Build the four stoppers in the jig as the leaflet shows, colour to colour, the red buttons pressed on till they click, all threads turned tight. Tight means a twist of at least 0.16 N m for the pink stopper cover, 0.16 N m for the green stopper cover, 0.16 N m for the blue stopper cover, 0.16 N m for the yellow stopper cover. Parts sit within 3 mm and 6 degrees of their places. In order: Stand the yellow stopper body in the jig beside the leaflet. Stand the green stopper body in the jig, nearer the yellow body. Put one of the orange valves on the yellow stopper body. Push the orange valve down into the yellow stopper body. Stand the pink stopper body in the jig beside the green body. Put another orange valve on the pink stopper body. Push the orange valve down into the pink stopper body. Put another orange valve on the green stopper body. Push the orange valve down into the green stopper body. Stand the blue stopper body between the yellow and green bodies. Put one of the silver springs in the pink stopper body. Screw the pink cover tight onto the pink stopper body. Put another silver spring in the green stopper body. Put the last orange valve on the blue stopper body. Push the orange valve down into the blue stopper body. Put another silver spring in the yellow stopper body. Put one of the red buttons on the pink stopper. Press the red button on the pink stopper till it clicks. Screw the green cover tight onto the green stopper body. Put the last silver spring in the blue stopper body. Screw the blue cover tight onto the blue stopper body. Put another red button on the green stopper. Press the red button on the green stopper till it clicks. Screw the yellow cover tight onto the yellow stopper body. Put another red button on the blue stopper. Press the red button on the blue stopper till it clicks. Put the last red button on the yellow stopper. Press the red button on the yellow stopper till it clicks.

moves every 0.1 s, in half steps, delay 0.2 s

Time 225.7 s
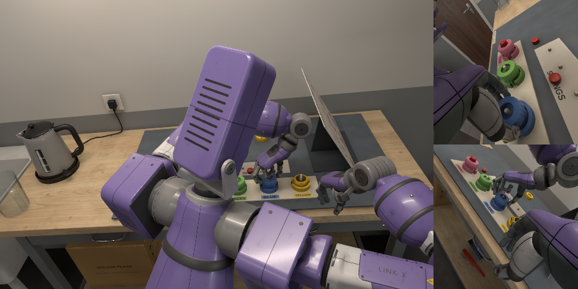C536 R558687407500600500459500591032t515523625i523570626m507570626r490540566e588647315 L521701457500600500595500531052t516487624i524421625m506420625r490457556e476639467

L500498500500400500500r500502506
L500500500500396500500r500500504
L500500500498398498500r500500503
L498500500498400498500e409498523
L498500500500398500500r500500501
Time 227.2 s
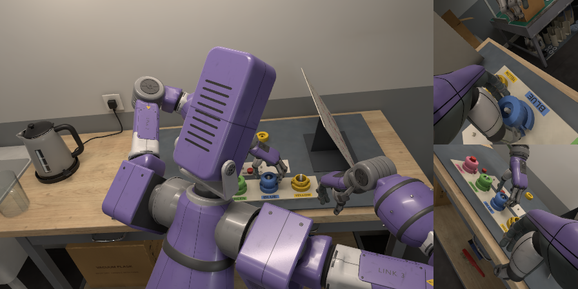C536 R558687407500600500459500591032t515523625i523570626m507570626r490540566e588648315 L520701457500600500402500522057t515490624i524417625m506417625r490460566e433617471

R500500500 L500500498500470500500
L500500498500470500500
L500502500500454500500
L500500502500428500500
L502498502500410498500e508574538
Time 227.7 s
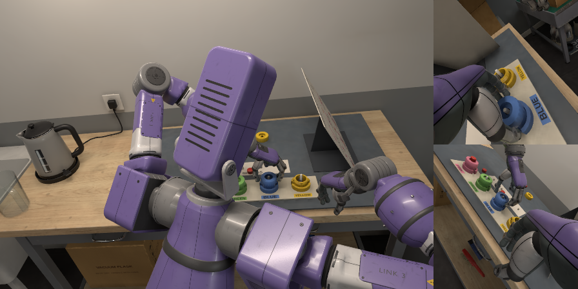C536 R558687407500600500459500591032t515523625i523570626m507570626r490540566e588648315 L520701456499600500400500497057t515490624i524417625m506417625r490460566e439606465

L504498500500402498500e540568530
L500500502500396500500
L500500500500398500500
L502500498500396500500e603494477
L502502498500398502500
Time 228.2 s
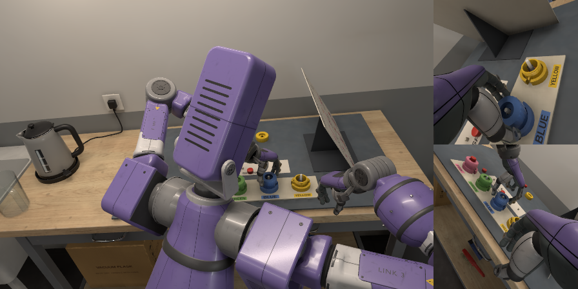C536 R558687408500600500459500591032t515523625i523570626m507570626r490540566e588648315 L520701457500600500436500423057t515490624i524417625m506417625r490460566e444621473

L500502498500396502500
L500502498500398502500e579510470
L500500500500396502500e566502469
L500500500500396502500
L500502498500416500500
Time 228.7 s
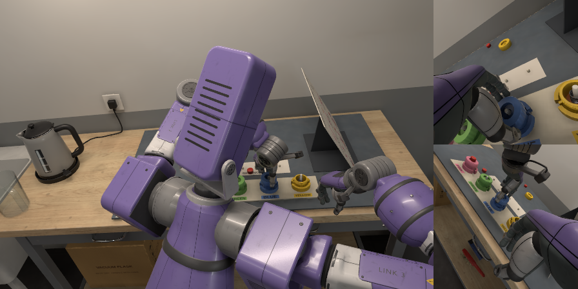C536 R558687408500600500459500591032t515523625i523570626m507570626r490540566e588648315 L521701457501600500528500404057t515490624i524417625m506417625r490460566e468623466

L502500500500460500500
L500500500
hold
hold
L500500502500504500500t500495500i499505500m500505500
